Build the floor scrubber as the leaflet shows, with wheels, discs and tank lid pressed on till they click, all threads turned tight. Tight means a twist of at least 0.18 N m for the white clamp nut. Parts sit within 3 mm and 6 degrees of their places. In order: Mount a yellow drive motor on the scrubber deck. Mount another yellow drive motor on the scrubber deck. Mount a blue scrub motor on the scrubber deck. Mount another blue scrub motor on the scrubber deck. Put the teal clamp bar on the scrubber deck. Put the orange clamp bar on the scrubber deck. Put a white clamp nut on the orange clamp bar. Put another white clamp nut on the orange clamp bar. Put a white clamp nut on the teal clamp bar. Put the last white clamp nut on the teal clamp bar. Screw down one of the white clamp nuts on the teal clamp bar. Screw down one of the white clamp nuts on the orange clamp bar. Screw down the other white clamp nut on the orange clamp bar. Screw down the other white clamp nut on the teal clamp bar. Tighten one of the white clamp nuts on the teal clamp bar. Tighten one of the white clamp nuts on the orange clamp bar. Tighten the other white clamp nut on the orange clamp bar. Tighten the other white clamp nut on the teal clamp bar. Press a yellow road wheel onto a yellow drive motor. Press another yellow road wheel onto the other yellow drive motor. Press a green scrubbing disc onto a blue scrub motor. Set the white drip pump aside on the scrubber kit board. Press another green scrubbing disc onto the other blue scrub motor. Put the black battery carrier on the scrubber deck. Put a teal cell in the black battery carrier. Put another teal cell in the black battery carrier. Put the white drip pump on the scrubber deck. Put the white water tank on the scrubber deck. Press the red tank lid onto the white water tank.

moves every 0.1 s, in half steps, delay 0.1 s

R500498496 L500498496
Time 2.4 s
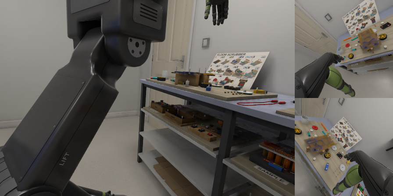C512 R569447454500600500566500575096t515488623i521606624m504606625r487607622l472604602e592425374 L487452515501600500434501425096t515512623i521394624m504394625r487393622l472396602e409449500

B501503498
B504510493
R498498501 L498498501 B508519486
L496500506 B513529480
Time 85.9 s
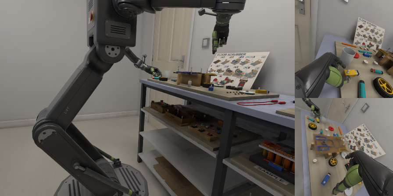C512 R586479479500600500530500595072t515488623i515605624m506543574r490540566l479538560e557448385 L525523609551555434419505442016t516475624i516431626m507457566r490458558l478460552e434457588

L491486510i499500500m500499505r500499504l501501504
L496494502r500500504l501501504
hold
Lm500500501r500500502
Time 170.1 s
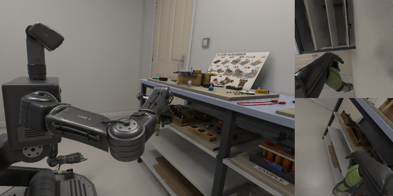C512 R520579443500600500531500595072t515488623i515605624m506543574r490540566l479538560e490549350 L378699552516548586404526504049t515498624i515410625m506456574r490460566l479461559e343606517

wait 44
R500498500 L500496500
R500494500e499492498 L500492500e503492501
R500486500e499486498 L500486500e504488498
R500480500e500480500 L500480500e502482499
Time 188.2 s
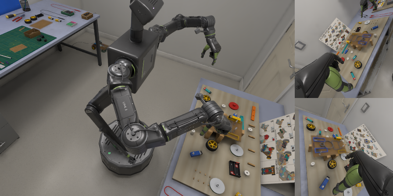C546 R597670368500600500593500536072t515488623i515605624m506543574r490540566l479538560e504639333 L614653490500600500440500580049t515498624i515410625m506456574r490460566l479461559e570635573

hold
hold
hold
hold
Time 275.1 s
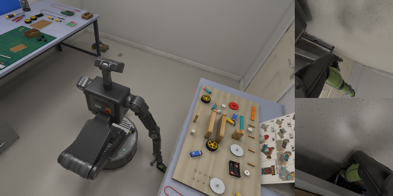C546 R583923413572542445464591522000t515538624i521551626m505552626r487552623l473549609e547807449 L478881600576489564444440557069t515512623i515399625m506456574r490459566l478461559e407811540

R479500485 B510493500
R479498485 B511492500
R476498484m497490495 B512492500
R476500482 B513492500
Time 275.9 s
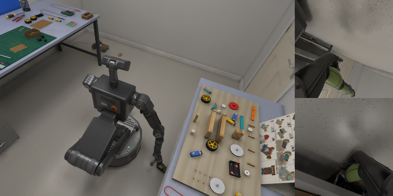C546 R583923413572542445464591522000t515538624i521552626m506552626r485551623l473549609e556807451 L488881607576489564444440557069t515512623i515399625m506456574r490459566l478461559e417811546

R476498482m501488493r505487493 B513492500
R476500482 B513492500
R478498485r502488493 B512492500
R481498488m496490494r498492495 B511493500
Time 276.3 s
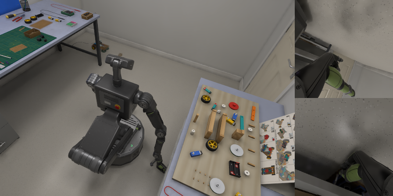C546 R583923413572542445464591522000t516538624i521552626m508552626r491551622l473549609e560807452 L493881610576489564444440557069t515512623i515399625m506456574r490459566l478461559e423811550

R483498486m496490494r499491494e494502498 B509494500
R483498488m498489494r502489494e494504500 B508495500
R486498491m501488493e497502497 B507495500
R490498493 B506496500
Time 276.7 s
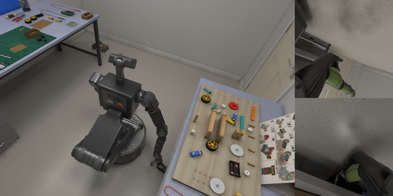C546 R583923413572542445464591522000t515538624i521552626m505552626r487552622l473549609e563807454 L498881613576490564444440557069t515512623i515399625m506456574r490459566l478461559e427811553

R493498496 B504498500
R497498497 B502499500
hold
hold
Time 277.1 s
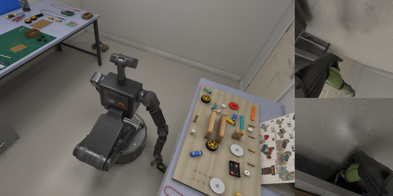C546 R583923413572542445464591522000t515538624i521552626m507552626r486551622l473549609e564807455 L499881615576489564444440557069t515512623i515399625m506456574r490459566l478461559e429811554

Rr503488494
hold
hold
R502498501500500500500r504487493
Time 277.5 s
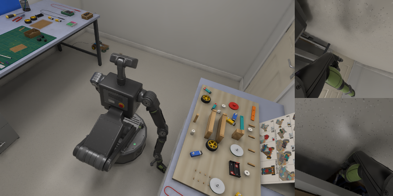C546 R583923413572542445464591522000t515538624i521552626m507552626r486551622l473549609e564808455 L499881615576490564444440557069t515512623i515399625m506456574r490459566l478461559e429811554

R505498504500504500500
R508498509500506500500
R510498509502506501500
R508498507502506501500r503488494
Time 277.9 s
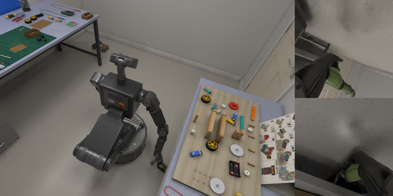C546 R584923414571541443465591522000t516538624i521552626m507552626r487551622l473549609e564808456 L499881615576489564444440557069t515512623i515399625m506456574r490459566l478461559e429811554

R508498507502506501500
R510498509502504501500
R510498507502506501500m498487493r501489494
R508498507502506501500
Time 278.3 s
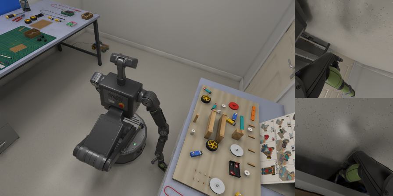C546 R586923415569542440466591524000t516538624i521552626m508552626r489551622l473549609e566807457 L499881615576489564444440557069t515512623i515399625m506456574r490459566l478461559e429811554

R508498507502506501500
R508498509
R507498511499504502500
R505498510t508549468m496486492
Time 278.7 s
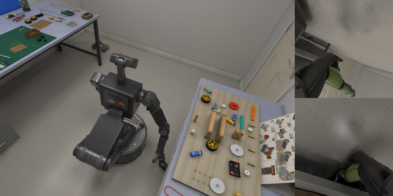C546 R588923417566542438467591526000t516538624i521551626m509552626r488551622l473549609e567807458 L500881615576489564444440557069t515512623i515399625m506456574r490459566l478461559e429811554

R505498510
R503498509
R505500512
R505500512
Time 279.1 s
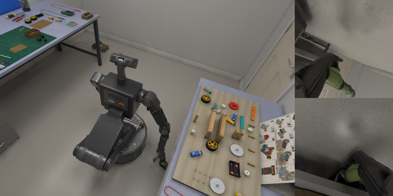C546 R589923419566542437467591525000t516538624i521552626m508552626r488551622l473549609e568806459 L500881615576489564444440557069t515512623i515399625m506456574r490459566l478461559e429811554

R505498512
R505498512
R505498512
R503498509
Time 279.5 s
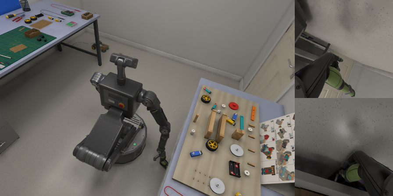C546 R590923421565542437467591526000t516538624i521552626m508552626r488551622l473549609e569806460 L499881615576489564444440557069t515512623i515399625m506456574r490459566l478461559e429811554

R505498510
R505498510
hold
Rm497485491
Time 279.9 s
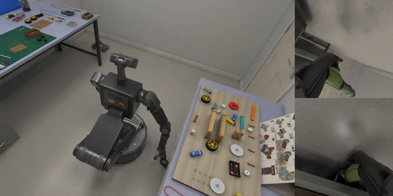C546 R591923423565542437467591525000t516538624i521552626m508552626r488551622l473549609e569806461 L500881615576489564444440557069t515512623i515399625m506456574r490459566l478461559e429811554

hold
hold
Ri496461474m499488492
hold
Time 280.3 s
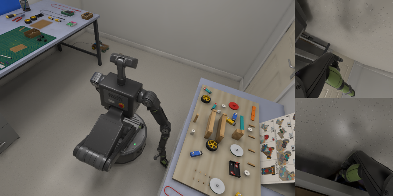C546 R591923423565542437467591526000t516538624i521552626m505552626r488551622l473549609e570806461 L499881615576489564444440557069t515512623i515399625m506456574r490459566l478461559e429811554

Rm501490494
R501500502m503492496r502489494
hold
Rm501490494
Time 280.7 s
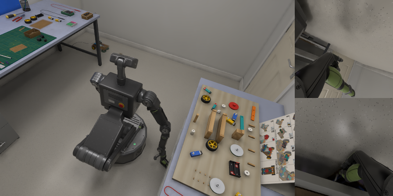C546 R591923423565542437467591525000t516538624i521552626m503552626r488551622l473549609e569806461 L499881615576489564444440557069t515512623i515399625m506456574r490459566l478461559e429811554

hold
hold
R501498504
R502498507
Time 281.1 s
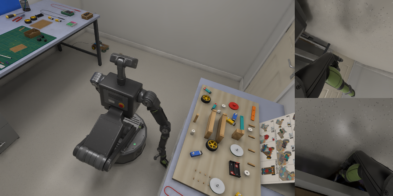C546 R591923423565542437467591525000t516538624i521552626m502552626r489551622l473549609e569806461 L499881615576489564444440557069t515512623i515399625m506456574r490459566l478461559e429811554

R505498510
R505498510
R503498509
R503498509
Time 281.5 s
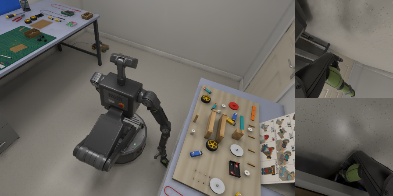C546 R592923425565542437467591526000t516538624i521552626m502552626r489551622l473549609e570806462 L499881615576489564444440557069t515512623i515399625m506456574r490459566l478461559e429811554

R505498510
R505500510t506548468m503490495r501490494
R503500509
R503498511
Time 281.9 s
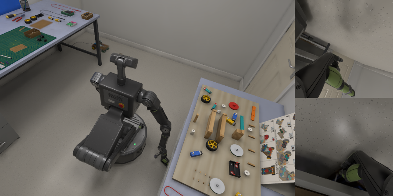C546 R593923427565542437467591525000t516538624i521552626m504552626r488552622l473549609e570806463 L499881615576489564444440557069t515512623i515399625m506456574r490459566l478461559e429811554

R505498512m500488493
R505498510
R503500509
R503498509m503489494
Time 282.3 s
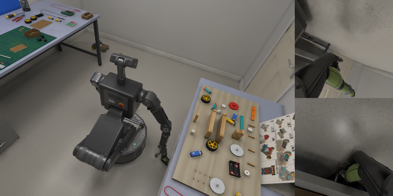C546 R593923429565542437467591525000t516538624i521552626m502552626r488552622l473549609e571806464 L499881615576489564444440557069t515512623i515399625m506456574r490459566l478461559e429811554

R503498509
R505498510
R505500512
R505500512m500487493
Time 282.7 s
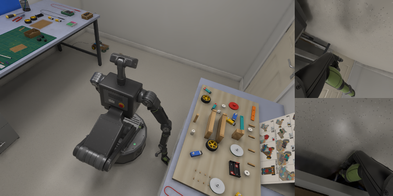C546 R594923431565542437467591525000t516538624i521552626m505552626r488552622l473549609e572806465 L499881615576489564444440557069t515512623i515399625m506456574r490459566l478461559e429811554

R503498509
R503498509
R505498510
R505498510m502488493
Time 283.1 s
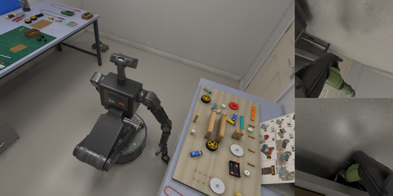C546 R595923434565542437467591525000t516538624i521552626m503552626r488552622l473549609e572806466 L499881615576489564444440557069t515512623i515399625m506456574r490459566l478461559e429811554

R505498510
R505498510
R503500509
R503500509
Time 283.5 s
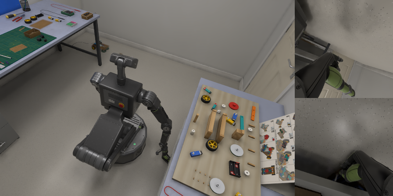C546 R596923436565542437467591525000t516538624i521552626m504552626r488552622l473549609e572805467 L499881615576489564444440557069t515512623i515399625m506456574r490459566l478461559e429811554

R503498511
R505498510
R505498510
R505500510
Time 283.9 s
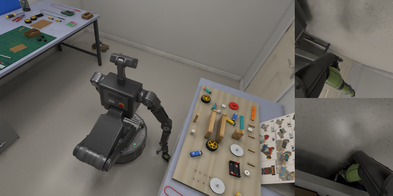C546 R597923438565542437467591525000t516538624i521552626m504552626r488552622l473549609e572805468 L499881615576489564444440557069t515512623i515399625m506456574r490459566l478461559e429811554

R505498510
R503498509
R504498507
hold
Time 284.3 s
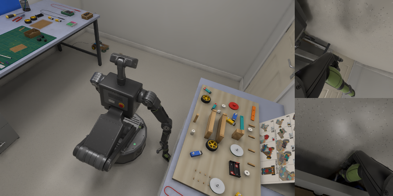C546 R598923439565542437467591525000t516538624i521552626m504552626r488552622l473549609e573805469 L499881615576489564444440557069t515512623i515399625m506456574r490459566l478461559e429811554

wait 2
R500500500
R501500496
R503500497
R506498500502500499500
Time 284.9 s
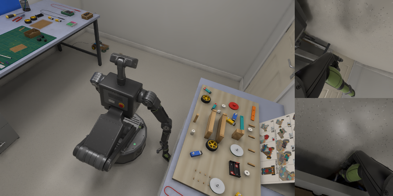C546 R598923439565542437467591525000t516538624i521552626m504552626r488552622l473549609e572805469 L499881615576489564444440557069t515512623i515399625m506456574r490459566l478461559e429811554

R505498504
R505498506
R506500508
R505500510
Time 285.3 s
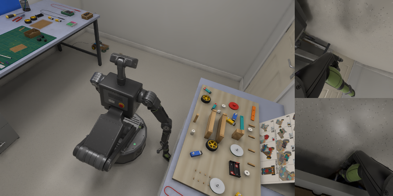C546 R599923440565542437467591526000t516538624i521552626m504552626r488552622l473549609e572805469 L499881615576489564444440557069t515512623i515399625m506456574r490459566l478461559e429811554

R503498509i495461475r501490495
R503498509
R503498509
R503500509
